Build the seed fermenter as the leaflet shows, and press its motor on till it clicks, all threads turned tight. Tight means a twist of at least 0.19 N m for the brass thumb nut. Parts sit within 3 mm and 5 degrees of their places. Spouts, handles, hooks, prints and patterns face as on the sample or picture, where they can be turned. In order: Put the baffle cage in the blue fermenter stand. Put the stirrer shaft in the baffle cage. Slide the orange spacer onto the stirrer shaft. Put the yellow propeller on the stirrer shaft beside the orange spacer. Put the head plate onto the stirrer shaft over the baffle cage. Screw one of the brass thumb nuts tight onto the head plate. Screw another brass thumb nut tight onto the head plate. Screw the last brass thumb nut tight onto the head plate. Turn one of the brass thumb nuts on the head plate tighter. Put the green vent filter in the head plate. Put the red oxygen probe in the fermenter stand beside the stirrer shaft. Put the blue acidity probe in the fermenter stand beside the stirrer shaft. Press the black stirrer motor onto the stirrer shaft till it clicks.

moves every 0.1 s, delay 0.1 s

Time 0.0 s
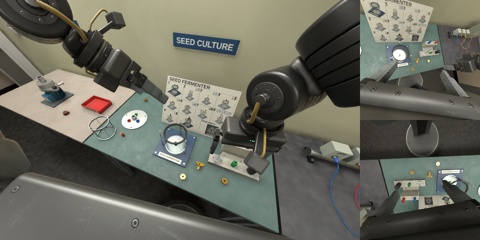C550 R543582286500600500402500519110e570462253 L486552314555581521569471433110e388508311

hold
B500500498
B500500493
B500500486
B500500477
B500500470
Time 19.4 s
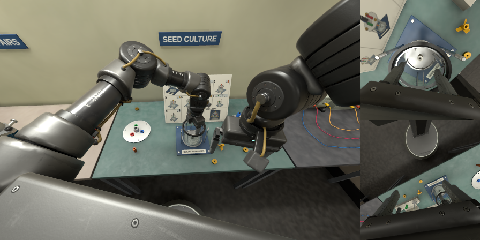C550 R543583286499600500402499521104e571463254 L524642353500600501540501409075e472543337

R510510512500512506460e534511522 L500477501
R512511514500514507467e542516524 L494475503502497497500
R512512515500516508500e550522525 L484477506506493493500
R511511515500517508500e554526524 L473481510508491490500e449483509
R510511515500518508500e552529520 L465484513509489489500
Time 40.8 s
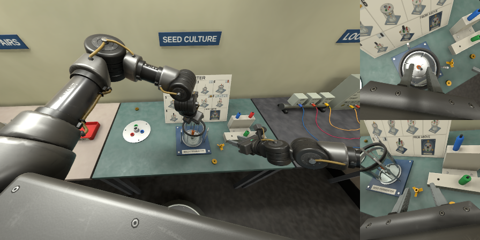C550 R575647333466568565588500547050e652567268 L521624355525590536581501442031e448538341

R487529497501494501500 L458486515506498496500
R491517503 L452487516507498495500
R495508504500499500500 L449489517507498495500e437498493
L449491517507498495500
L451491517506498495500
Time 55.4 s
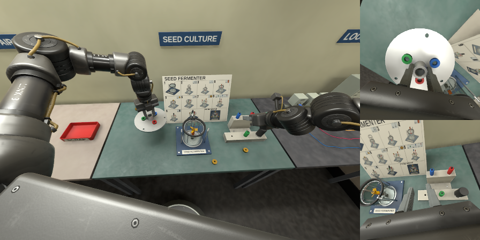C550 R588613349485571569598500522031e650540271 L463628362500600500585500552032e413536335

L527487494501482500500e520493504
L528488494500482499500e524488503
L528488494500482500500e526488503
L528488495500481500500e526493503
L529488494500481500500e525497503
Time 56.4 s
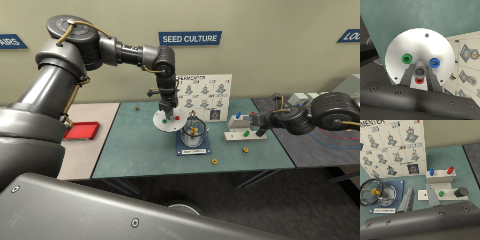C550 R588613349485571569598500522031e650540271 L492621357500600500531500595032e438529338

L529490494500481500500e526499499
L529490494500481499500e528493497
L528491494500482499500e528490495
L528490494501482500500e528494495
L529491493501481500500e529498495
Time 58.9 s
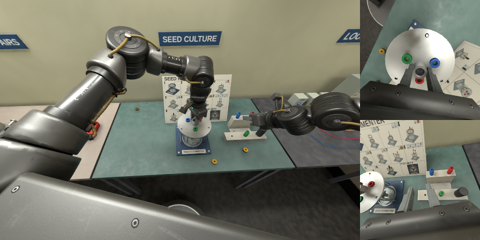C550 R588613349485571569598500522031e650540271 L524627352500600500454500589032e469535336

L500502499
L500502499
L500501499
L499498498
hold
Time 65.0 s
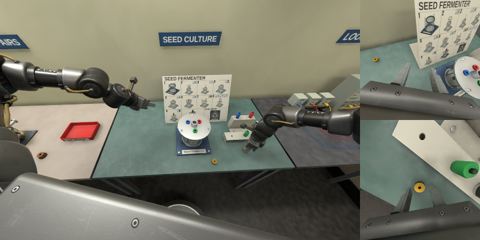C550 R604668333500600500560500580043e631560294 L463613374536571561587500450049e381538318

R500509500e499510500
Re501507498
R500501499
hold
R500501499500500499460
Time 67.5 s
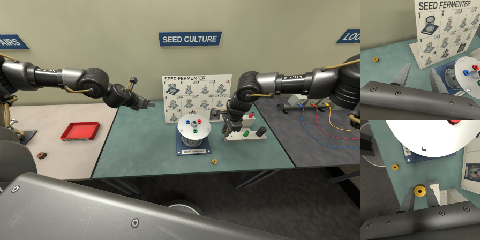C550 R563634341500600500485500599027e606536308 L463613374536571561587500450049e381538318

R465480507500481500500
R467483506500481500500
R472491505500482500500
R479498504500485501500
R490507502500491501500
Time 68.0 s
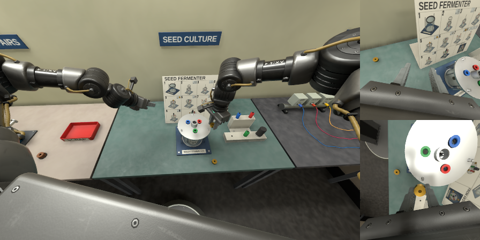C550 R544625345500600500450500587027e589529312 L463613374536571561587500450049e381538318

R497511501
R501509500
R501503500500500500500
hold
hold
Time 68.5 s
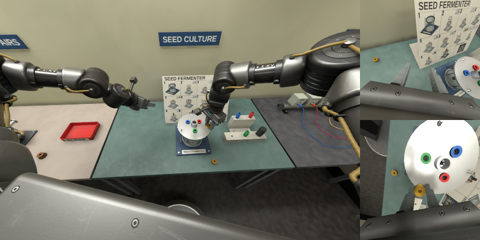C550 R543628345500600500446500584027e588531313 L463613374536571561587500450049e381538318

R499502500
R499505501501500500500
R500507500
R500506500
R500506500
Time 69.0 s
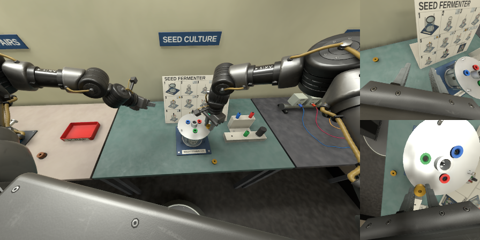C550 R542630345500600501446499584027e587532313 L463613374536571561587500450049e381538318

R500506500
R499506500
R499505500500503500500
R499502500500521500500
R499501500500541500500
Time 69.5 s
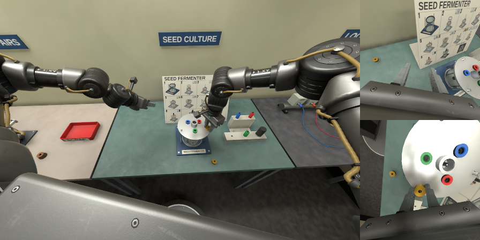C550 R542633345500600500447500585027e587534314 L463613374536571561587500450049e381538318

R499501500500552500500
R499501500501555501500
R499501500501556501500
R499501500500556500500e502503500
R499501500500555501500
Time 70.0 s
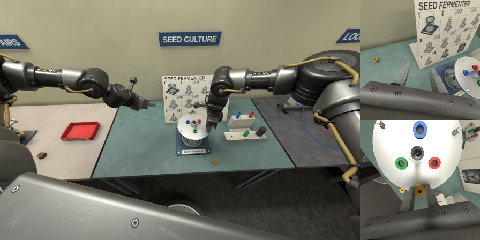C550 R543633345500600500529500596027e590540314 L463613374536571561587500450049e381538318

R499500500501555500500e499498500
R499500500501555500500e498497500
R499500500501554501500
R499500501501554501500e500501500
R499500501500555500500e499498500
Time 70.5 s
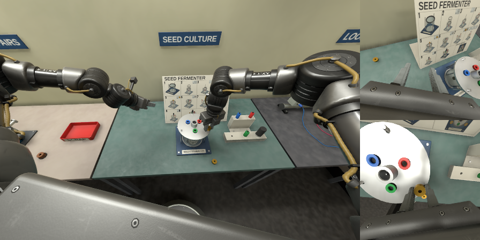C550 R542633345500600500596500530027e590540314 L463613374536571561587500450049e381538318

R499500501501554500500e499498500
R499500501501555501500
R499500501501555501500e500500500
R499500500501555501500e499499500
R499500500501554501500e498497500
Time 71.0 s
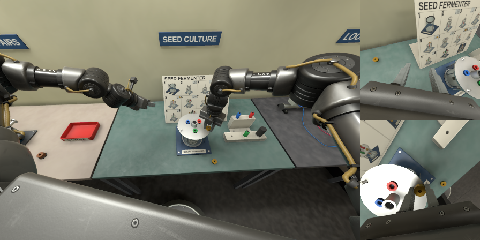C550 R542633345500600500571500430027e589540314 L463613374536571561587500450049e381538318

R499500500501554501500
R499500500501554501500e500500500
R499500500501555501500e500501500
R499500500501554500500e501501500
R499500500501554500500e500500500
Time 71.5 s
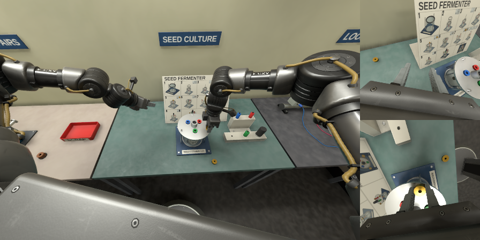C550 R542633345500600500492500400027e589540314 L463613374536571561587500450049e381538318

R499500500501554500500e501501500
R499500500501555500500e499499500
R499500500501554500500
R499500500501551500500e503506500
R499500500501533500500
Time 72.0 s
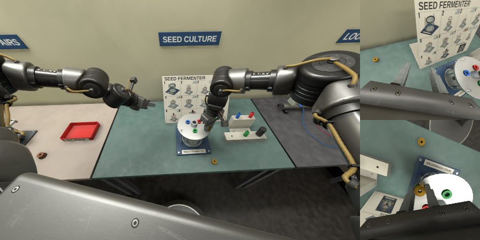C550 R542633345500600500409500459027e590542314 L463613374536571561587500450049e381538318

R499500500501513500500
hold
hold
R499500500501476500510
R499500500500453500508
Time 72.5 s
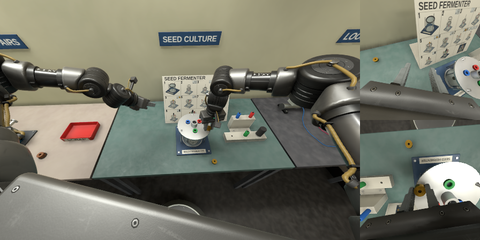C550 R542633345500600500402500478027e590542314 L463613374536571561587500450049e381538318

R499500500500441500500e496486499
R500499500501441500500
R501499499501442499500
R501500499500442499500e493486499
R501500500500441500500
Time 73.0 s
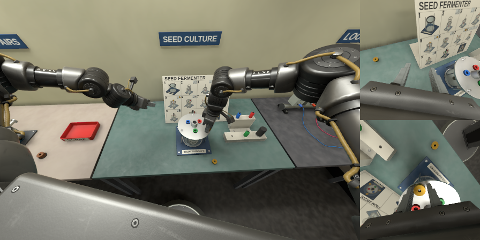C550 R542633345500600501460501408035e588536314 L463613374536571561587500450049e381538318

R500500500500442500500
R500500500500442500500e492485498
R500500500500442500500
R500499500500442500500e493491499
R500499499500442500500
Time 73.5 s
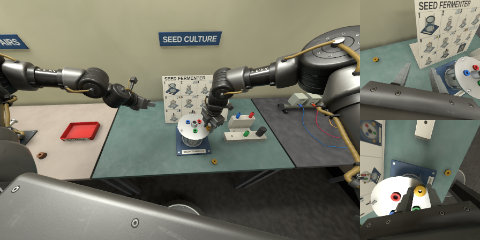C550 R542633345500600500559500420035e584529313 L463613374536571561587500450049e381538318

R500499500501441500500e500500500
R500500501501442500500e501501500
R501501500500442499500e501504501
R500499500500442499500
R500500500500441500500e499499500
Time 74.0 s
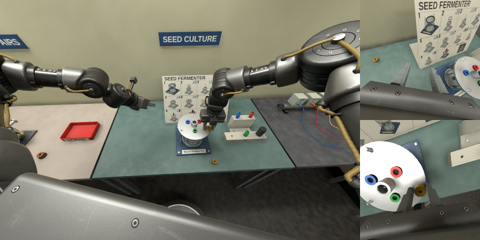C550 R542633345500600501598500521035e583528313 L463613374536571561587500450049e381538318

R500500500500442500500e501501500
R500500500500442500500e501501500
R500500500500442500500e501501500
R500500500500442500500e500500500
R500500500500450500489e502501500
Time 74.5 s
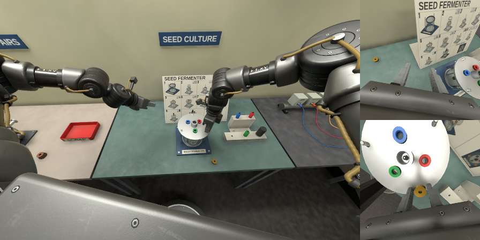C550 R542633345500600501541500591035e583528313 L463613374536571561587500450049e381538318

R500499500500488500500
R501500500500530500500
R500500500500553500500
R500500500500558500500
R500500499500559500496
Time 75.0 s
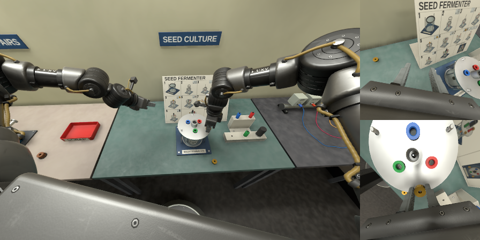C550 R542633345500600500540500592027e585531313 L463613374536571561587500450049e381538318

R500500499500558500500
R500500499500559500500
R500500499500559501500
R499500499500558501500
R499500499500558500500e502503500
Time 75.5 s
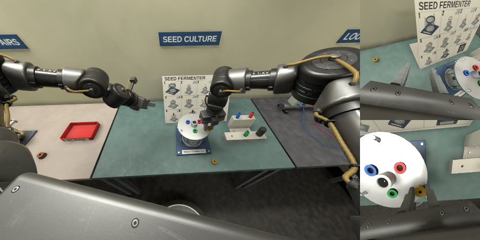C550 R542633345500600500600500501027e590541314 L463613374536571561587500450049e381538318

R499500499500558501500
R499500499500558501500e498497500
R498500499500559501500
R498500499500559501500e498497500
R498500499500559501500
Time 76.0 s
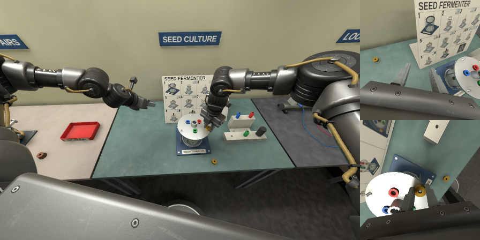C550 R543633345500600501551500414027e589540314 L463613374536571561587500450049e381538318

R498500499500557501500e499498500
R498500500500558501500
R498500500501559501500e499498500
R498500500501559501500
R498500501501559501500e498497500
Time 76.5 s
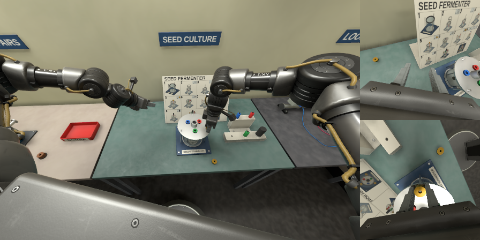C550 R543633345500600500461500408027e589541314 L463613374536571561587500450049e381538318

R498500501500559501500
R498500501501555501500e502505500
R498500501501535500500
hold
hold
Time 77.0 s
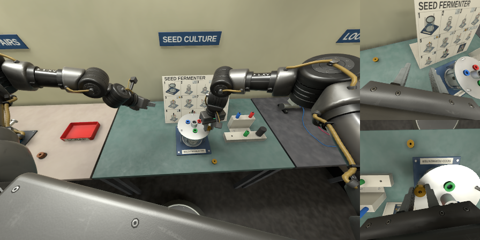C550 R542633345500600500403500477027e590542314 L462613374536571561587500450049e381538318

hold
R499500501500477500510
R499500501500453500508
R499500501500441500500e496486499
R499499501501441500500
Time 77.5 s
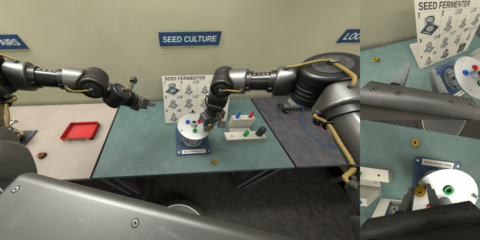C550 R542633345500600500414500449037e589541314 L463613374536571561587500450049e381538318

R500499500500442500500
R501500499500442500500e493486499
R501500500500441500500
R500499500500442500500
R500499500500442499500
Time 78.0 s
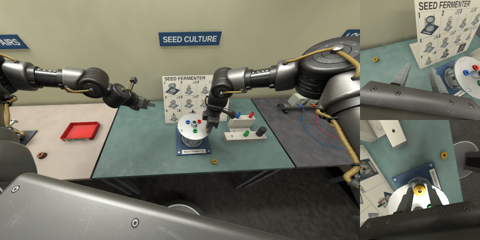C550 R542633345500600500501500400035e586533314 L463613374536571561587500450049e381538318

R500500500501443499500e491486498
R500500500500441500500e495492499
R500500499500442500500
R501500500500442500500e500500500
R501500500500442500500
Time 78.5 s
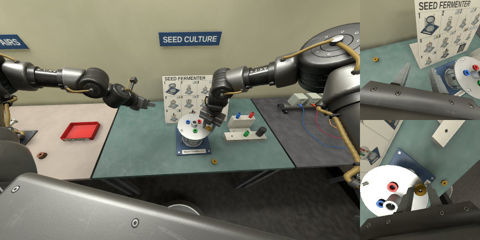C550 R542633345500600500587500450035e583528313 L463613374536571561587500450049e381538318

R500500500500441500500e501501500
R499499500500442500500e502501500
R500500500500442500500e501501500
R500499500500441500500e501501500
R500500500500442499500
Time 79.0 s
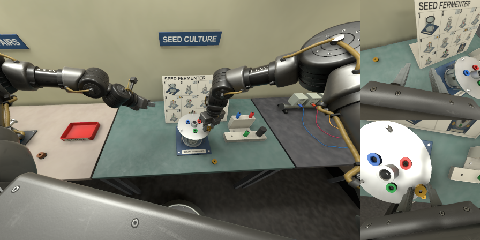C550 R542633345500600500586500550035e583528313 L463613374536571561587500450049e381538318

R500500500500442500500e500500500
R500500500500441500500e501500500
R501500499500449500488e504502500
R501500500500488500500
R500500500500531500500
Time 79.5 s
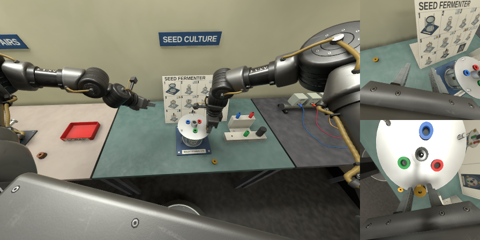C550 R542633345500600500499500600028e584529313 L463613374536571561587500450049e381538318

R500500500500554500500
R500500500500559500500
R500500500500559500500
R500500500501559501500
R500500499501559501500
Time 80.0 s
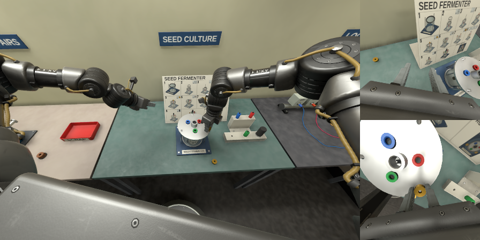C550 R542633345500600500574500568028e587535314 L463613374536571561587500450049e381538318

R499500499500558501500
R499500499500558500500e503511501
R499500499500559501500e501502500
R499500499500559501500
R499500499500557501500e499499500
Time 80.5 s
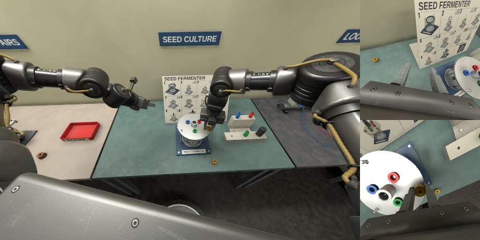C550 R542633345500600501595500469028e589540314 L463613374536571561587500450049e381538318

R499500499500558501500
R498500499500559501500e499498500
R498500500500558501500e500500500
R498500500500559501500e499498500
R498500500501559501500e501502500
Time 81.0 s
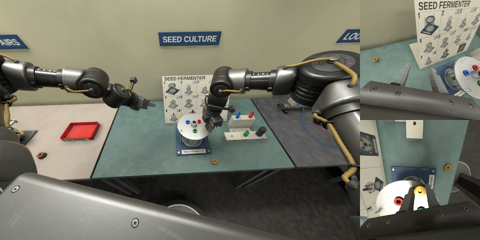C550 R542633345501600500523500403028e589540314 L462613374536571561587500450049e381538318

R498500500501558501500e501502500
R498500500501558501500e501502500
R498500500501558501500e500500500
R498500501501559501500e500500500
R498500501501554501500
